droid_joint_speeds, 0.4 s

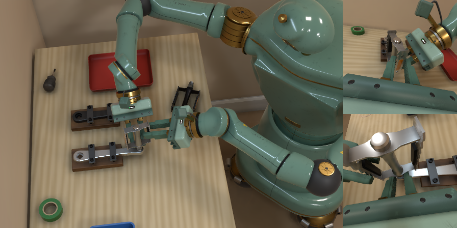R joints 130 73 -102 111 124 -58 -2, 618 -267 848, 44 54 -72, 78 -63 0, 19. L joints 116 1 -87 92 56 -45 65, 597 -238 909, 45 -81 -38, -87 -49 0, 21. Torso joints 84. Camera 1229 378 2216, -44 -38 -81, -62 78 -2

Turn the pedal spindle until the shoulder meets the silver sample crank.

[0.18, -0.08, -0.15, 0.60, -1.46, -0.29, 2.51, 0.90, 0.16, 0.13, -0.22, -0.38, 1.81, 0.77, -2.26, 0.82, -0.001]
